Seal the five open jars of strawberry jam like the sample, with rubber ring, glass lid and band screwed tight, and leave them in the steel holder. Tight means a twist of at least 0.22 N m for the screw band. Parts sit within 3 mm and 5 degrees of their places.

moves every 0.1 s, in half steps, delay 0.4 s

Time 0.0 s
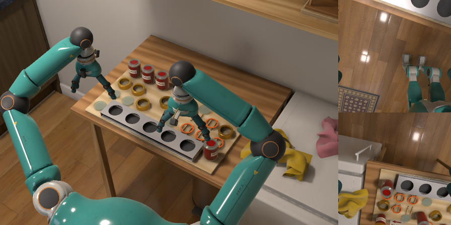C547 R502759471500600500406500533126t500425646i512574647m488574647e557736437 L424773532500600500594500467126t500575645i512426647m488426647e368750496

hold
B504502497
B514507488
B527514476
B538520465
B547524458
B552525454
B552525453
B548523457
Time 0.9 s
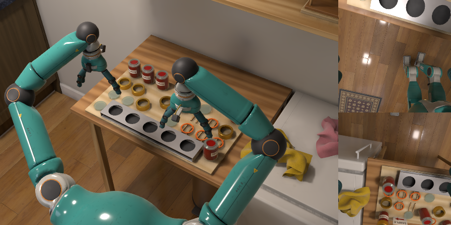C547 R505758476500600501407500537126t500425646i512574647m488574647e558736440 L430772541500600500593500462126t500575645i512426647m488426647e371750505

B540520464
B529515473
B516508484
hold
hold
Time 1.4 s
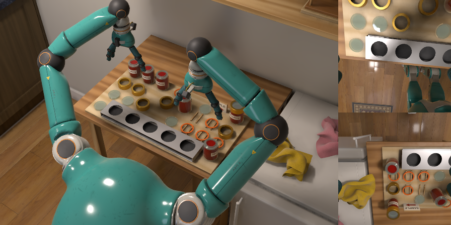C547 R515759497500600500415500552126t500425646i512574647m488574647e561736451 L452773574499600500585500447126t500575645i512426647m488426647e388750547

hold
hold
hold
hold
hold
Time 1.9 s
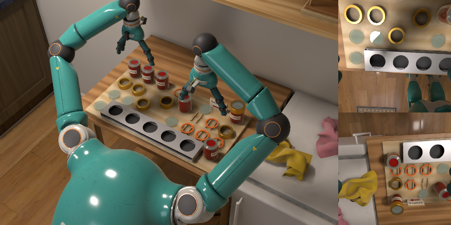C547 R518758500500600500417500556126t500425646i512574647m488574647e563736454 L458773579499600500583500444126t500575645i512426647m488426647e396750559

R520500470e514500466 L497508512500504500500t500497500i500504500m500504500
R541500441e529500430 L495516529500510500500t500488500i500512500m500512500
R549498429e530500414 L495524539500514500500t500488500i500512500m500512500
R549498429e523500412 L493528546502516499500t500490500i500511500m500511500
R548500431e518502408 L490532553502516499500t500493500i500511500m500511500
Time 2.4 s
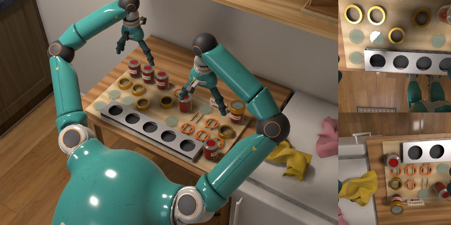C547 R519759500500600500417500556126t500425646i512574647m488574647e563736454 L458773580500600500583500444126t500575645i512426647m488426647e395750559

R542502437500500500500e511504416 L491532555500516500500t500494500i500511500m500511500
R525502461e505504448 L491534555500518500500t500494500i500511500m500511500
R510500487 L492532549501518502500t500494500i500511500m500511500
L494520532t500493500i500510500m500510500
L499508511t500492500i500504500m500504500
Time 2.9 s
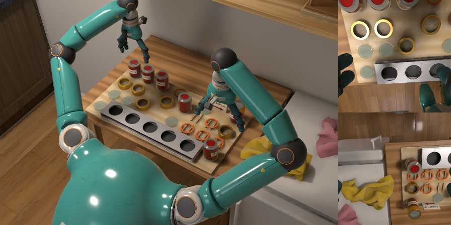C547 R532759481500600500417500556126t500425646i512574647m488574647e570737432 L456780592500600500574500433099t500560646i512444647m488444647e395753561

L500500500502500499500t500491500i500504500m500504500
Lt500491500
Lt500495499i500508499m500508499
Lt500502500i500501500m500501500
R500502500 Lt500498500i500502500m500502500
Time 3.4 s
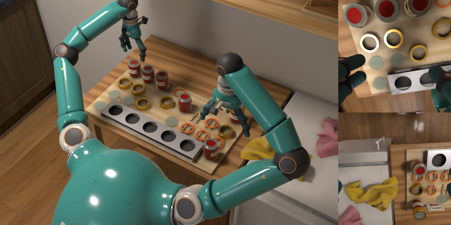C547 R534759478500600500417500556126t500425646i512574647m488574647e571737425 L455786601500600500567500426076t500550646i512457647m488457647e397756563

R524518495 L498512517500506500500t500498500i500497500m500497500
R553538487 L493528540500514500500i500498500m500498500
R568548483 L491542557500520500500
R571550484 L490550569500524500500
R571550484 L486556574500526500500
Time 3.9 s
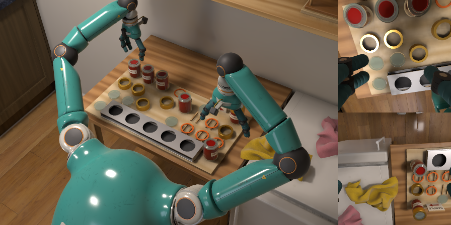C547 R534759478500600500417500556126t500425646i512574647m488574647e571737425 L455786601500600500567500426066t500544646i512461647m488461647e397756563

R569550482 L488560573500528500500
R568550483 L490558563501526502500
R569550485 L490554553503522500500
R571550484 L494548535502516499500
R568548483 L496538518502510499500
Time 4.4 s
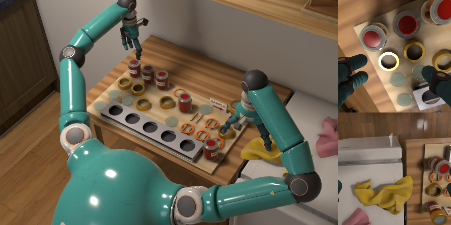C547 R553773473499600500417499556126t500425646i512574647m488574647e578749415 L452799618500600499550499413066t500542646i512459647m488459647e402762566

R546532487 L498522507
R516512495 L498508501
hold
hold
L502532499
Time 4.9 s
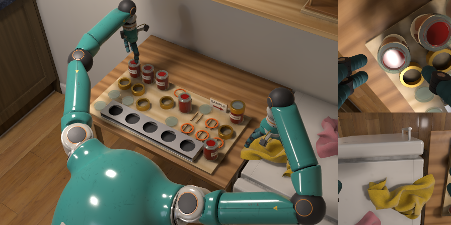C547 R571786469499600500417499556126t500425646i512574647m488574647e581760404 L450811628501600500536499407066t500542646i512459647m488459647e408769569

L503562498
L500564497
L499546498500500500500
L500524500
hold
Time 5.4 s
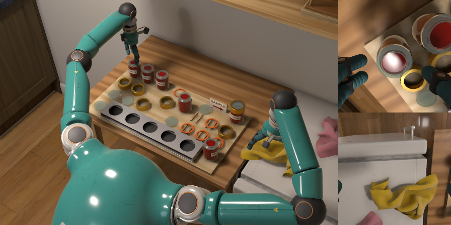C547 R572787469500600500417500556126t500425646i512574647m488574647e581761403 L450817628501600500536500407066t500542646i512459647m488459647e406770569

hold
L500500500
Lt500496500i500504500m500504500
Lt500488500i500512500m500512500
Lt500488500i500512500m500512500
Lt500496499i500503499m500503499
Lt500488497i500508498m500509498
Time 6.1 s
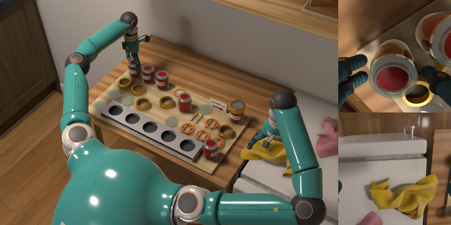C547 R572786469500600500417500556126t500425646i512574647m488574647e581761403 L451825628501600500536500407066t500542646i512459647m488459647e404774570

Lt500475492i500518495m500519495
Lt500468488i500524493m500525493
Li500523494
Lt500467488i500526493m500528493
Lt500468488m500528492
hold
L500496497t500469489i500525493m500527493
L496474488500498500500
L492450473500496500500e478470491
L485442448500494500500t500470490i500524494m500526493
L480444425500494500500
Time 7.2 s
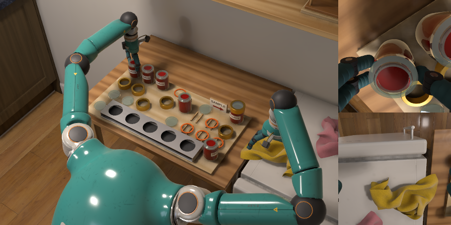C547 R572786469500600500417500556126t500425646i512574647m488574647e581761403 L450825628500600500536500407047t500532645i512468646m488467646e403774570

L475456415500494500500
L473464410499492498500t500471490i500523494m500525493
L474474407499492498500m500524493
L474478404497492500500
L474484404497494500500t500472491
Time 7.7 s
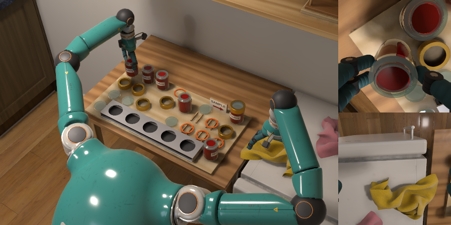C547 R572786469500600500417500556126t500425646i512574647m488574647e581761403 L448814617500600501539501408047t500532645i512468646m488467647e393768566

L473490402497494500500
L473498402497492500500
L474504407498492501500
L478516419500494500500
L482528433499494498500
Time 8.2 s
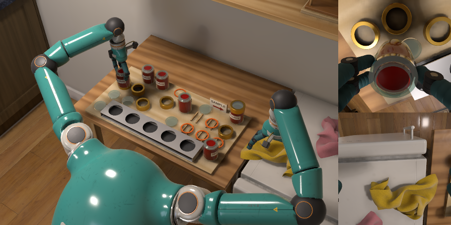C547 R572786469500600500417499556126t500425646i512574647m488574647e581761403 L440808592500600501545500411047t500532645i512468646m488467647e375766558

L489534463497496500500
L496532488
L499520498
hold
L502498499
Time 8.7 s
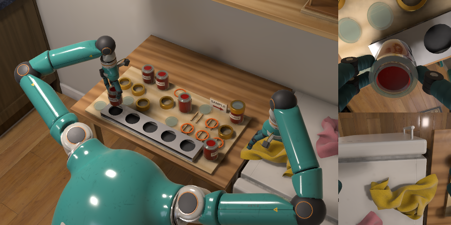C547 R572786469500600500417499556126t500425646i512574647m488574647e581761403 L434811569501600501551501414047t500532645i512468646m488467647e362767550

hold
hold
L498500501
L498504501
L498508501
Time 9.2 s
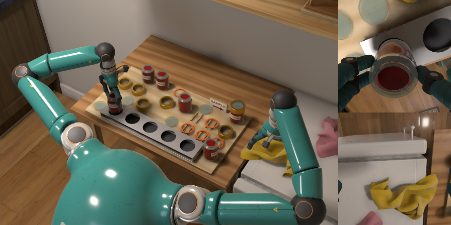C547 R572786469500600500417500556126t500425646i512574647m488574647e581761403 L433816567500600500552500414047t500532645i512468646m488467647e361768549

L500510500
L500510500
L499510498
L499510498
L500510500
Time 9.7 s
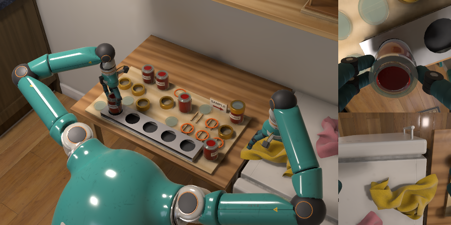C547 R572786469500600500417500556126t500425646i512574647m488574647e581761403 L433818568500600500552500414047t500532645i512468646m488467647e361768549

L500508500
L500508500
L500510500
L500510500
L500510500
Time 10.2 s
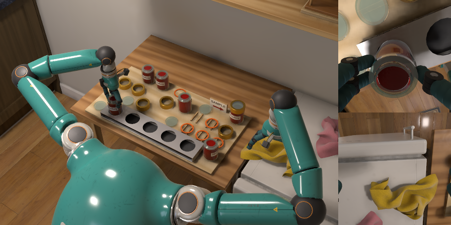C547 R572786469500600500417500556126t500425646i512574647m488574647e581761403 L433821568500600500552500414047t500532645i512468646m488467647e360768549

L500508500
L500504500
L500498500
hold
hold
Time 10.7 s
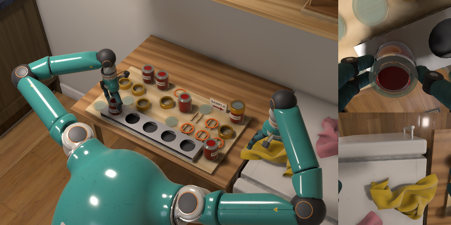C547 R572786469500600500417500556126t500425646i512574647m488574647e581761403 L433824568500600500552500414047t500532645i512468646m488467647e360769549

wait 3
L499498498500502500500t500475492i500520494m500521494
L499500498t500488497i500509498m500510498
Lt500501500i500499500m500499500
Lt500502500i500498500m500498500
Lt500502500i500497500m500497500
L500496500t500503500i500496500m500496500
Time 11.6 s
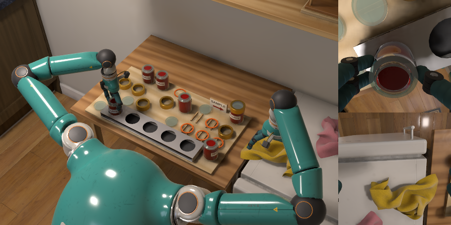C547 R572786469500600500417500556126t500425646i512574647m488574647e581761403 L433824568500600500551500414047t500532645i512468646m488467647e360769549

L500472500t500507500i500492500m500493500
L504444505500498500500i500494500m500495500
L517436525500500500500
L532442548500506500500
L546460566500508500500
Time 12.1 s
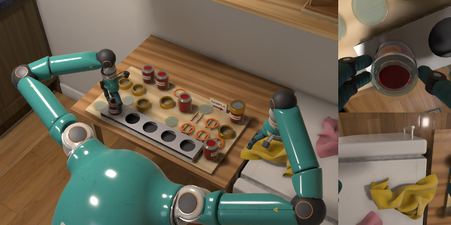C547 R572786469500600500417500556126t500425646i512574647m488574647e581761403 L433823568500600500551500414055t500537645i512464646m488464647e360769549

L553476578500508500500
L553488583501508502500e573492540
L553492583501508502500e575494536
L555496581502508499500
L555502584502506499500
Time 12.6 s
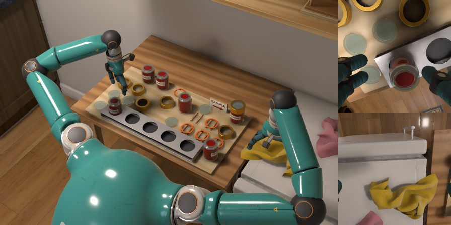C547 R572786469500600500417500556126t500425646i512574647m488574647e581761403 L441809579501600500548499412065t500542645i512460646m488460647e369767555

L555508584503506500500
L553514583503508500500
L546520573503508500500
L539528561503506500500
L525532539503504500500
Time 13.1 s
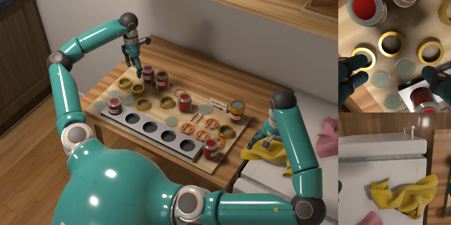C547 R571786469500600500417500556126t500425646i512574647m488574647e581761403 L455807602501600499542499409065t500542645i512460646m488460647e389767565

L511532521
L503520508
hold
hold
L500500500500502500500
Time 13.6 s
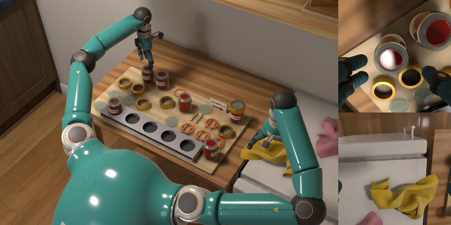C547 R572787469500600500417500556126t500425646i512574647m488574647e581761403 L466814617500600499536499407065t500542645i512460646m488460647e410771569

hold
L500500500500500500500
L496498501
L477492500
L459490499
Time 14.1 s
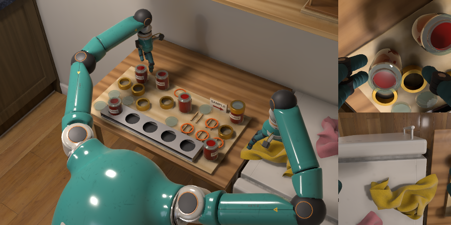C547 R572786469500600500417500556126t500425646i512574647m488574647e581761403 L466815618500600500536500407065t500542645i512460646m488460647e410772570

L460500500
L473512501
L489510499
hold
L500500500
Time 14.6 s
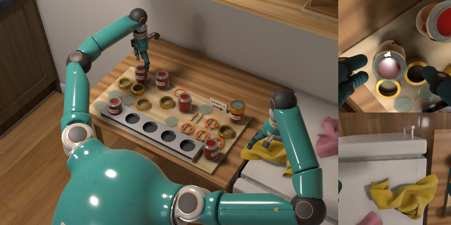C547 R572786469500600500417500556126t500425646i512574647m488574647e581761403 L460814618500600500536500407065t500542645i512460646m488460647e406771569

hold
L500504500
L501526502
L500546503e494510502
L498546501
L500534500
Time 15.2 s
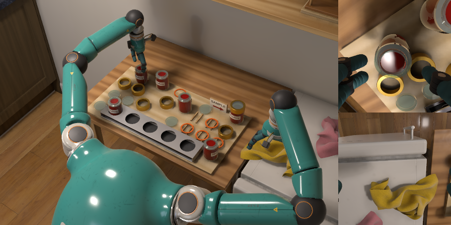C547 R572786469500600500417500556126t500425646i512574647m488574647e581761403 L458816618500600500536500407065t500542645i512460646m488460647e402772569

L500520500
hold
hold
Lt500495500i500504500m500504500
Lt500488500i500512500m500512500
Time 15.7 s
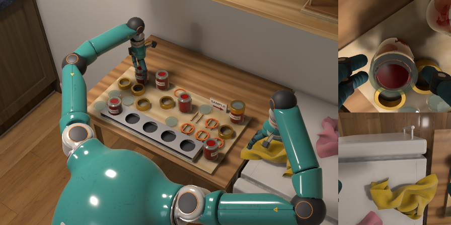C547 R572786469500600500417500556126t500425646i512574647m488574647e581761403 L458825618500600500536500407065t500542645i512460646m488460647e401775569

Lt500488500i500512500m500512500
Lt500492499i500506499m500506499
Lt500481495i500514497m500513497
Lt500469490i500523494m500522494
Lt500468488i500525493m500524493
Lt500466487i500528492m500527492
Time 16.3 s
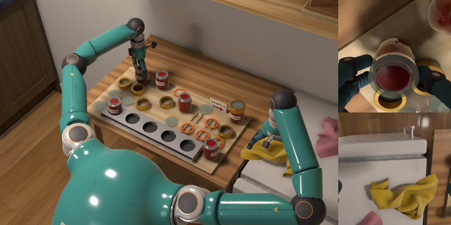C547 R572787469500600500417500556126t500425646i512574647m488574647e581761403 L458826618500600500536500407050t500534645i512467646m488467646e401775570

hold
Lt500467488
hold
L500494497
L500470490500498500500
L497444477500496500500
L495434451500494500500
L492438428500494500500
L491450413500494500500
L490462405499494498500
L489474400499494498500
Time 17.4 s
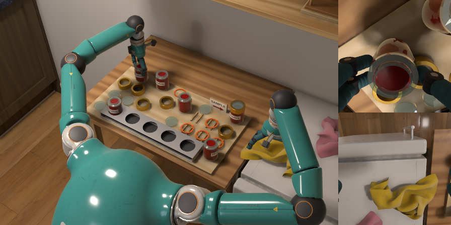C547 R572786469500600500417500556126t500425646i512574647m488574647e581761403 L458820616500600500537500407048t500532645i512467646m488467646e399773569

L489482397498492501500e457484480
L489490397498492501500e465484481
L489496397497494500500e467490483
L490502399497494500500e471492485
L490510402497494500500
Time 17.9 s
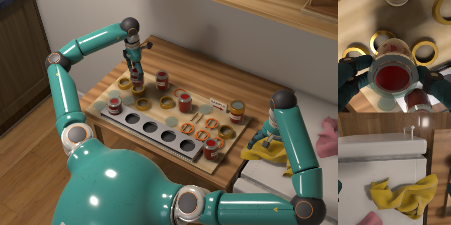C547 R572786469500600500417500556126t500425646i512574647m488574647e581761403 L455808592501600501542500409048t500532645i512467646m488467646e387767564

L490524412497494500500
L492534428497494500500
L497538460
L500534487
L499520498
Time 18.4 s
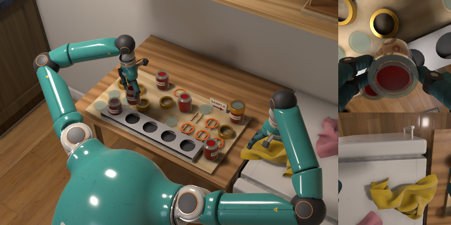C547 R572786469500600500417500556126t500425646i512574647m488574647e581761403 L452808565500600501548501412048t500532645i512467646m488467646e378764560

L500504500500500500500
hold
hold
L500500500
L498502501
